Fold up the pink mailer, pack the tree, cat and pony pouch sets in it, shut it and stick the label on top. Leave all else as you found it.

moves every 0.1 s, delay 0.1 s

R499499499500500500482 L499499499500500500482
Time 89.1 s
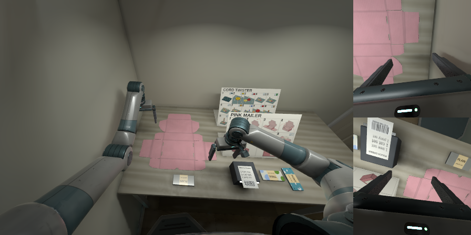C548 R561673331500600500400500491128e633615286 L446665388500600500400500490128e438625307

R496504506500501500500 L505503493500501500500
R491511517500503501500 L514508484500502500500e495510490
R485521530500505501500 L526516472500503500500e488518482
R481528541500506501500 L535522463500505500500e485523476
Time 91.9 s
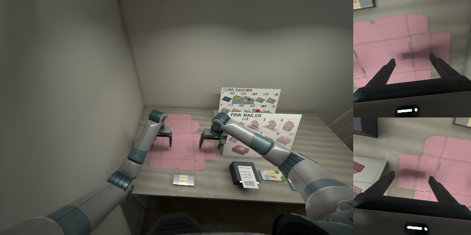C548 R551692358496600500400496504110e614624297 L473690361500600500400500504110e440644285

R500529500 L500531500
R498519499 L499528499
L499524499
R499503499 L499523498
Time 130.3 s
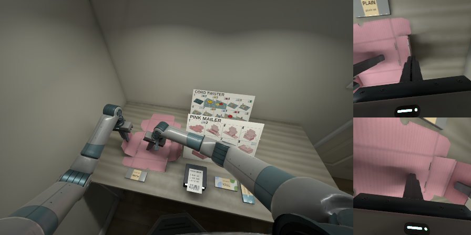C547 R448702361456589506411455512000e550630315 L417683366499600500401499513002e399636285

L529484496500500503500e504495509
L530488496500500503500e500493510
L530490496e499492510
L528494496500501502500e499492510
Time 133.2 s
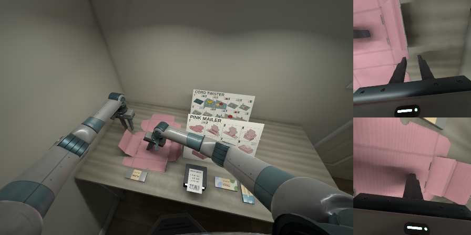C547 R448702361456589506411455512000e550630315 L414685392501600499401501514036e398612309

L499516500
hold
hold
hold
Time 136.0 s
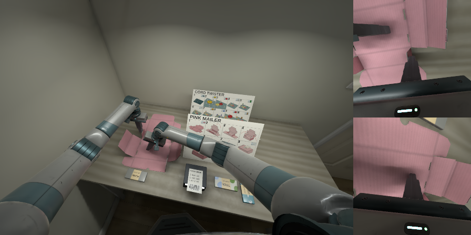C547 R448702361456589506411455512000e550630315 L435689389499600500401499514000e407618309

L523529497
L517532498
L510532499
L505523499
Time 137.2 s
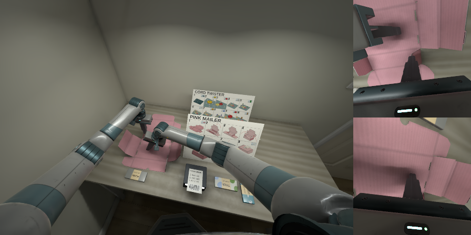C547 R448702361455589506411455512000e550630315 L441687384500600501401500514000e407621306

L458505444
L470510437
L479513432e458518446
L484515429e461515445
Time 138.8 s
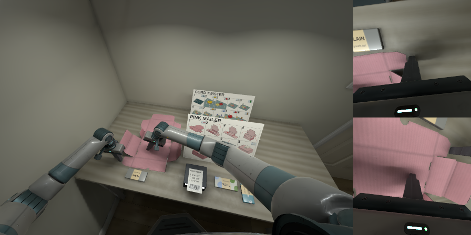C547 R448702362456589506411455512000e550630316 L406703342500600500401500514000e372630265

L508501498
L509501498
L507500499
L504495500
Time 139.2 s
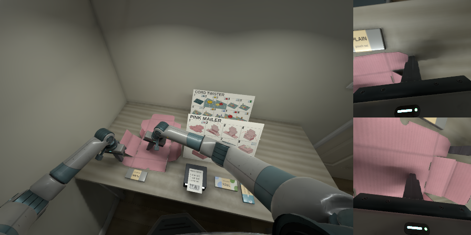C547 R448702362456589506411455512000e550630316 L408703341500600500401500514000e373631265

L503489500
L505482500
L508478500
L512476499
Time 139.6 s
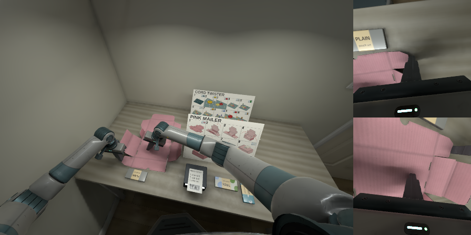C547 R448702362456590506411455512000e551630316 L409700341499600500401499514000e372630265

L516476498
L522476497
L527478497
L533482496
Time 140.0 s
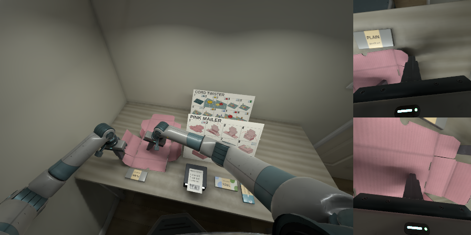C547 R448702362456590506411455512000e551630316 L413692341499600500401499514000e372629267

L537488495
L540497495
L538502495
L536509495
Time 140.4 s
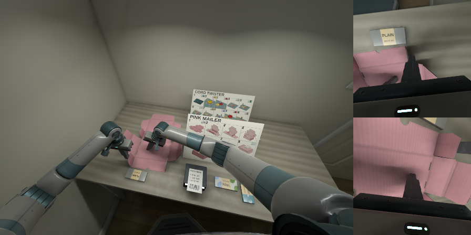C547 R448702362456589506411455512000e550630316 L422688339499600500401499514000e376631270

L533516495
L529523496
L524528497
L517531498
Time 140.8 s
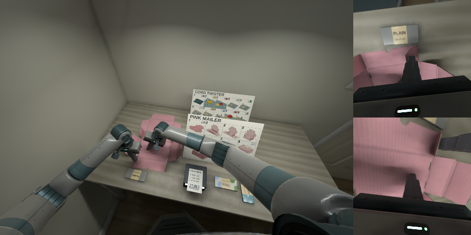C547 R448702362456589506411455512000e550630316 L434693338500600500401500514000e382635271

L511531499
L506524499
L502511500
L500490500
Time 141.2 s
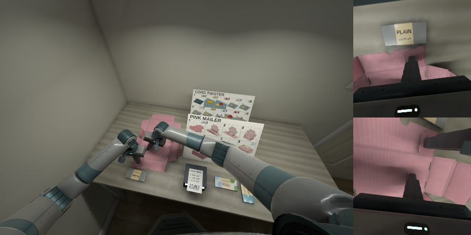C547 R448702362456589506411455512000e550630316 L438701337500600500401500514000e387639270

L500472500
L500451500500502500500e489487514
L498440501500505500500e479473524
L496452501499512500500e471464527
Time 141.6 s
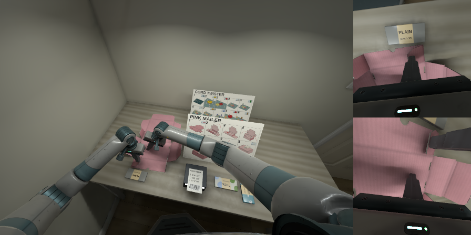C547 R448702362456589506411455512000e550630316 L438692337500600501401500515000e386637271

L494472501499518500500e471464523
L492489500499523500500
L492497500499526500500
L492499500499527499500
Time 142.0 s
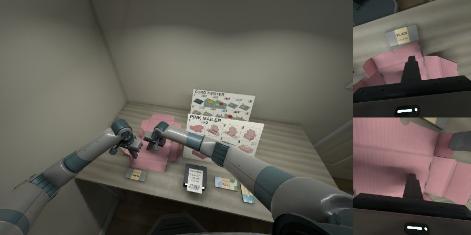C547 R448702362456589506411455512000e550630316 L437682337499600501406499533000e377627279

L493500501499527499500
L493500501500526499500
L492500501500526500500
L492501501500526500500
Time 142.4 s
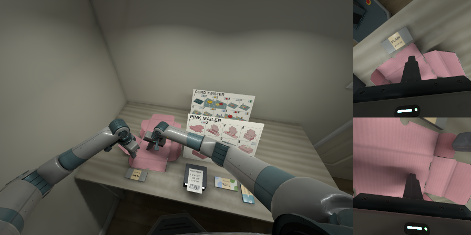C547 R448702362456589506411455512000e550630316 L435682337500600500419500559000e373623280

L492501501500527500500
L492500501500526500500
L492500501500526500500
L493500501500526500500
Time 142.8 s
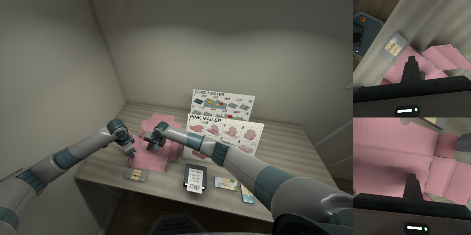C547 R448702362456589506411455512000e550630316 L432682337500600500440500580000e370619280

L493500501500527500500
L493501501500527500500
L492501501500526500500
L492501501500526500500
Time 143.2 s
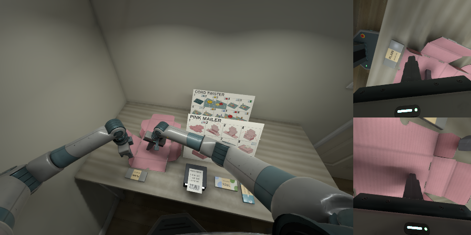C547 R448702362456589506411455512000e550630316 L430682337500600500462500593000e368616281

L492500502500526500500
L492500501499526500500
L493500501499526500500
L494500501500523500500
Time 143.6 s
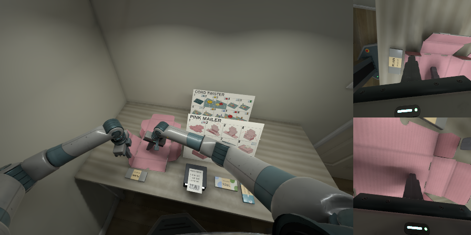C547 R448702362456589506411455512000e550630316 L428682337500600500490500599000e365612281

L495501501500519500500
hold
hold
hold
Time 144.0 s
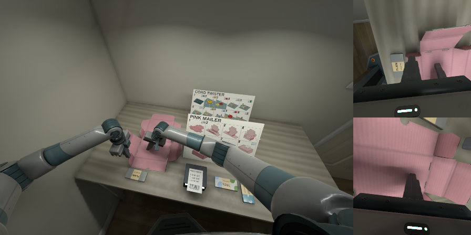C547 R448702362456589506411455512000e550630316 L427682337500600500512500599000e364610281

hold
hold
L499500500500500500540
L499500500500500500540
L499500500500500500540
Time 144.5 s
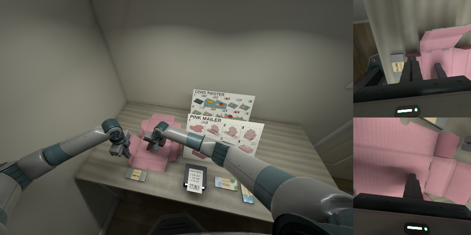C547 R448702362456589506411455512000e550630316 L426682338500600500514500599002e364610281

L500501501500500500540
L500501501500500500538
hold
hold
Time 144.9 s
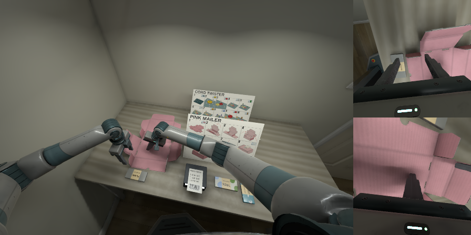C547 R448702362456589506411455512000e550630316 L426682337500600500514500599080e363610281

hold
L500507501
L500519501
L501530502
L501536504
L502530509
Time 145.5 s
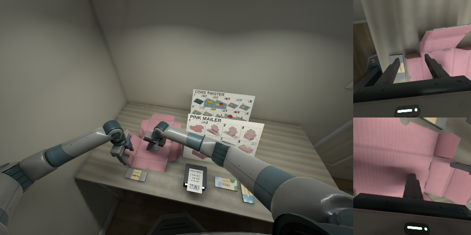C547 R448702362456589506411455512000e550630316 L426686338499600500514500599080e364612281

L502517515
L503503519
L503493521
L504488521
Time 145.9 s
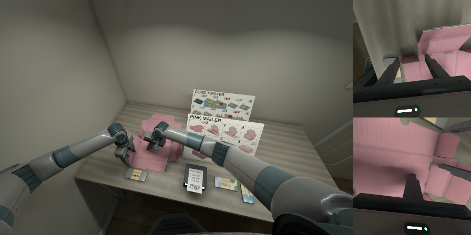C547 R448702362456589506411455512000e550630316 L427693340500600500514500599080e368615282

L505486524
L506487527
L506490529
L507494530502500499500
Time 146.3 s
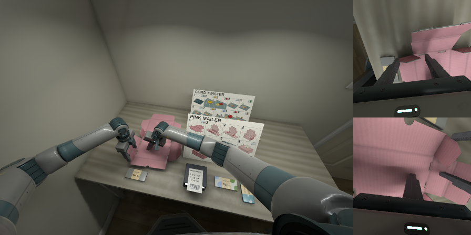C547 R448702362456589506411455512000e550630316 L428690346499600498514502599082e371613288

L506498530
L506502530
L506507529
L505511528
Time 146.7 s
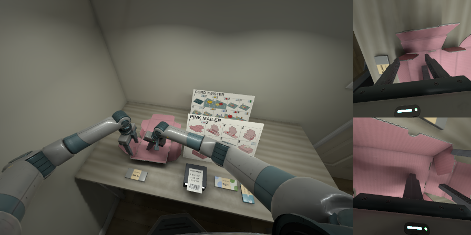C547 R448702362456589506411455512000e550630316 L430686355500600498514502599081e375612294

L504514526
R501512498 L502516520
R501498496503501499500 L501518512
R501479494505501499500e511502499 L500517505
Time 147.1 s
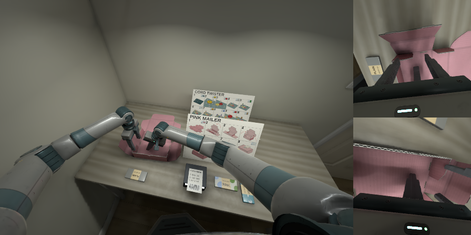C547 R448702362456589506411455512000e550630316 L432687363500600498514502599080e380612298

R500458492508500499500e516499502
R497442488510500499500e515496504
R494437485513500499500
R489450476516500499500
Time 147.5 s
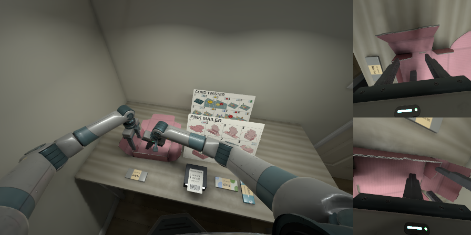C547 R448692359457589513411455509000e555630316 L432687363500600495514505599082e382611299

R482469466520500499500
R478489462520499499500
R479504465517499499500
R485514476512500499500
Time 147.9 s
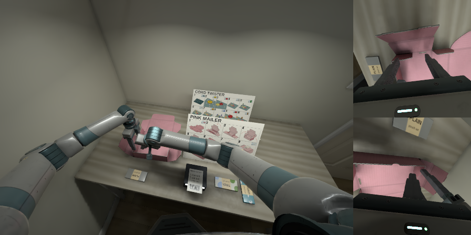C547 R445680352458586528410456501000e555632314 L432688363499600494514506599082e382611299

R492523487
R496527495503500500500e498506492 L500507504
R500529499e501501499 L500493506
R500524500e502497503 L501484518
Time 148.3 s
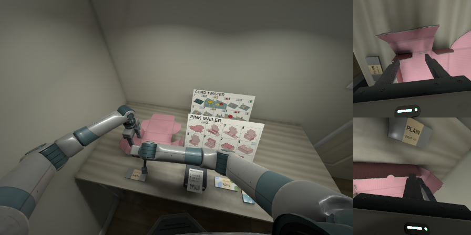C547 R440685344458582539410457495000e552636309 L432688363499600495514505599082e382611300

R501523499e501498503 L504481538
L504484554
L505492565
L505504561
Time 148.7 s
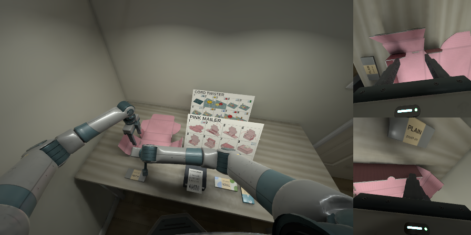C547 R439686344456580541411455493000e553635311 L432683372500600499514501599080e384609304

L504517547
L502528529
L500534514
L499530506
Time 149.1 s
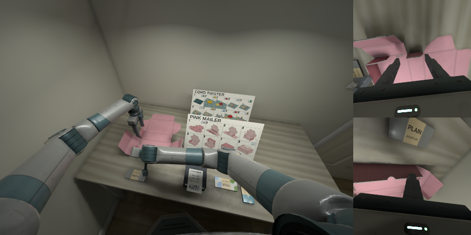C547 R439686344456580542411454493000e553635310 L434686388500600499514501599080e397606313

L498520502
L499510501
L499504500
hold
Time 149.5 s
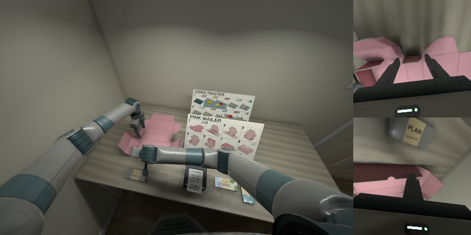C547 R439686344456580542411455493000e553635310 L434693390500600500514500599080e402609313

hold
hold
hold
L497500493
L496499486
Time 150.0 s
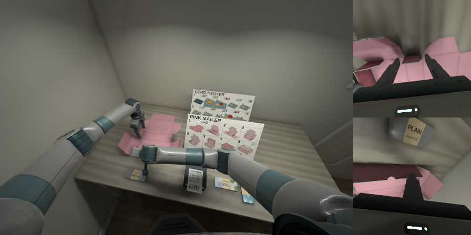C547 R439686344456580542411455493000e553635310 L434694390500600500514500599080e401609313

L495495481
L495490480
L495488479
L496488476
